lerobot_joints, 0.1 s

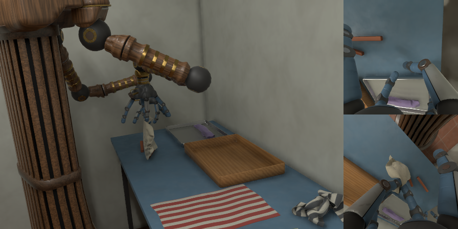R joints 47 64 -107 139 60 -99 29, 391 -87 246, 0 1 -100, 42 91 1, 0, tips 0 -9 180, 119 0 176, 0 11 180, -119 0 176. L joints 53 38 -74 92 49 -100 -52, 645 236 109, -8 -19 -98, -18 97 -18, 23, tips 0 21 179, 146 0 158, 0 -22 179, -146 0 157. Torso joints 512. Base. Camera -580 -1548 725, 59 76 -26, 77 -63 -8
{"right_j1.pos": 46.6, "right_j2.pos": 63.7, "right_j3.pos": -106.8, "right_j4.pos": 139.4, "right_j5.pos": 60.5, "right_j6.pos": -99.2, "right_j7.pos": 28.7, "right_grip.pos": 0, "right_thumb_x.pos": 0.0, "right_thumb_y.pos": -8.9, "right_thumb_z.pos": 180.5, "right_index_x.pos": 119.1, "right_index_y.pos": -0.1, "right_index_z.pos": 175.5, "right_middle_x.pos": 0.1, "right_middle_y.pos": 10.6, "right_middle_z.pos": 180.2, "right_ring_x.pos": -118.8, "right_ring_y.pos": 0.0, "right_ring_z.pos": 176.1, "left_j1.pos": 53.3, "left_j2.pos": 37.7, "left_j3.pos": -74.4, "left_j4.pos": 91.7, "left_j5.pos": 49.1, "left_j6.pos": -100.0, "left_j7.pos": -52.5, "left_grip.pos": 12, "left_thumb_x.pos": 0.0, "left_thumb_y.pos": 21.4, "left_thumb_z.pos": 178.7, "left_index_x.pos": 145.8, "left_index_y.pos": 0.0, "left_index_z.pos": 157.6, "left_middle_x.pos": -0.2, "left_middle_y.pos": -21.6, "left_middle_z.pos": 178.8, "left_ring_x.pos": -146.2, "left_ring_y.pos": -0.2, "left_ring_z.pos": 157.4, "t1.pos": 511.9, "forward.pos": 0.0, "left.pos": 0.0, "turn_left.pos": 0.0}

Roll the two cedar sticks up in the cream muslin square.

{"right_j1.pos": 47.8, "right_j2.pos": 64.7, "right_j3.pos": -107.1, "right_j4.pos": 140.3, "right_j5.pos": 61.0, "right_j6.pos": -98.8, "right_j7.pos": 28.5, "right_grip.pos": 0, "right_thumb_x.pos": 0.0, "right_thumb_y.pos": 0.1, "right_thumb_z.pos": 175.5, "right_index_x.pos": 119.0, "right_index_y.pos": -0.1, "right_index_z.pos": 175.6, "right_middle_x.pos": 0.1, "right_middle_y.pos": -1.9, "right_middle_z.pos": 173.4, "right_ring_x.pos": -118.1, "right_ring_y.pos": 0.0, "right_ring_z.pos": 176.2, "left_j1.pos": 53.3, "left_j2.pos": 37.7, "left_j3.pos": -74.4, "left_j4.pos": 91.6, "left_j5.pos": 49.1, "left_j6.pos": -100.0, "left_j7.pos": -52.5, "left_grip.pos": 12, "left_thumb_x.pos": 0.0, "left_thumb_y.pos": 20.9, "left_thumb_z.pos": 178.8, "left_index_x.pos": 145.9, "left_index_y.pos": 0.0, "left_index_z.pos": 157.6, "left_middle_x.pos": -0.2, "left_middle_y.pos": -22.2, "left_middle_z.pos": 178.9, "left_ring_x.pos": -146.1, "left_ring_y.pos": -0.3, "left_ring_z.pos": 157.6, "t1.pos": 512.5, "forward.pos": -0.3, "left.pos": -0.1, "turn_left.pos": 0.0}
